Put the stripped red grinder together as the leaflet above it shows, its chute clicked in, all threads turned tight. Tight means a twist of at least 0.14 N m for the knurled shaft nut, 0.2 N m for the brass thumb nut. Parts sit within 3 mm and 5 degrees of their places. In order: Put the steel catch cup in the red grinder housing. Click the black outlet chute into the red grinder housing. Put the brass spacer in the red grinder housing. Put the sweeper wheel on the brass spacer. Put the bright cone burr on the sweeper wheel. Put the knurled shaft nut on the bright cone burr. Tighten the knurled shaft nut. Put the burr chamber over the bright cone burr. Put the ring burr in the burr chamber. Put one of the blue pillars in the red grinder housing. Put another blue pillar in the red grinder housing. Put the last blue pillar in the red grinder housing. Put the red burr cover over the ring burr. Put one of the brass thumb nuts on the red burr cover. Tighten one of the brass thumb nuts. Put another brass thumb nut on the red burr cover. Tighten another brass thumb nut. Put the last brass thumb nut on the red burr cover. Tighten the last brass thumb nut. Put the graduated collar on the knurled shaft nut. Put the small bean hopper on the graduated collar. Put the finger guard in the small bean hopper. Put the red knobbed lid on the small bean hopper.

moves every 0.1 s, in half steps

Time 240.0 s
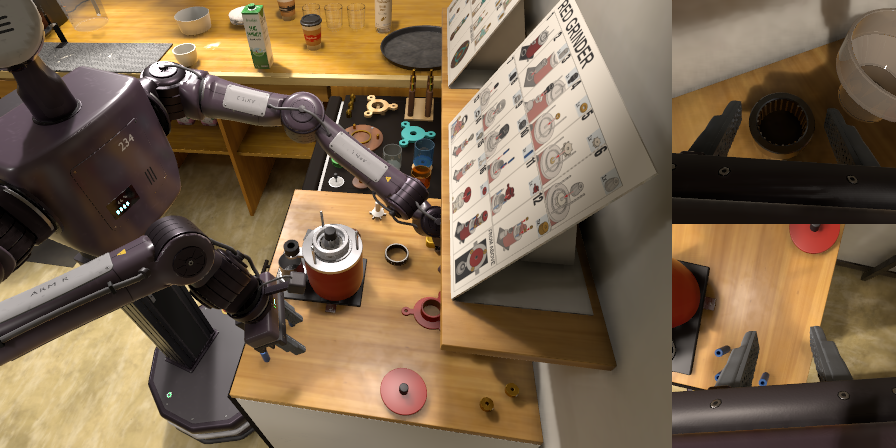C549 R469668332537593505513500401047e381594290 L570709372560561449436499423076e469633444

hold
L496496501500498500460
L496496501500498500460
L496496501500500500460
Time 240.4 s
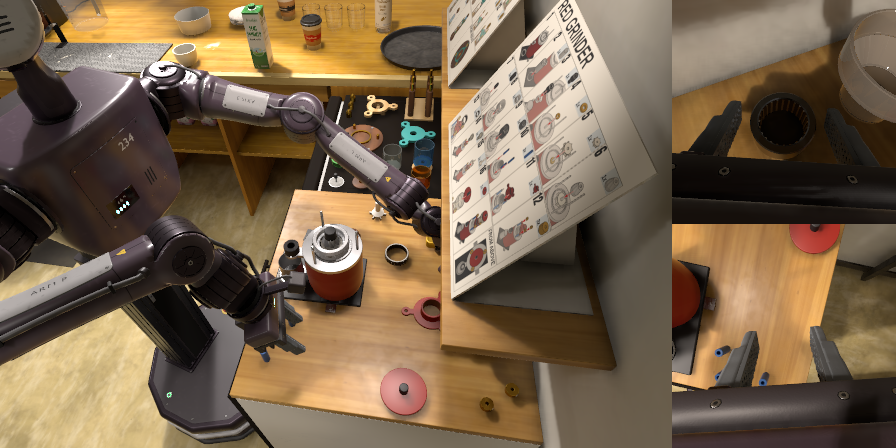C549 R469668332537593505513500401047e381594290 L570709372561561450436499423076e469633444

L494498502
hold
L494498502500500500460
L494496502500500500490
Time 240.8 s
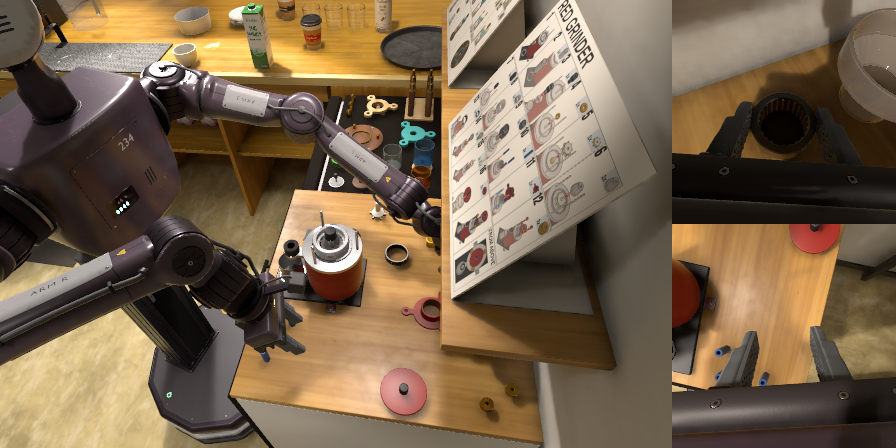C549 R469668332537593505513500401047e381594290 L570709372560562449436499423057e469633444

L494496502500500500490
L496496501500500500490
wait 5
L494496502
hold
